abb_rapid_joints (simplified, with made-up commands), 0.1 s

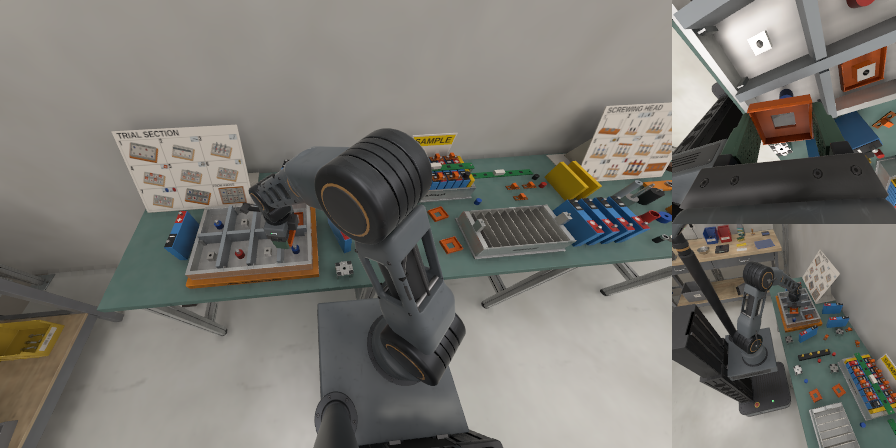R joints -42 24 111 0 45 -37, 378 283 139, 1 0 -100, 98 -20 1, 61. Torso joints 522. Base. Head -5 56. Camera 11 160 718, 56 -5 -83, -9 -100 0
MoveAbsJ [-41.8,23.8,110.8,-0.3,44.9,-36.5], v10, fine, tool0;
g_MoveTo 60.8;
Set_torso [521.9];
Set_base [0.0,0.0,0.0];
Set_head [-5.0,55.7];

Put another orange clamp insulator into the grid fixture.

MoveAbsJ [-46.7,30.5,102.9,0.2,46.2,-40.5], v400, fine, tool0;
g_MoveTo 50.9;
Set_head [-5.1,55.6];
